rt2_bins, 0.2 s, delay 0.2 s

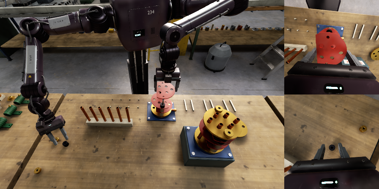R 440 -571 64, 49 11 -87, 21 -98 0, 44. L 403 23 210, 7 -2 -100, 34 94 0, 97. Base. Camera 855 -224 736, -65 16 -75, 29 96 -4

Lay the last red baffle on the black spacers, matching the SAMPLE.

0 128 128 128 128 128 128 153 128 128 127 128 128 128 52 128 128 128
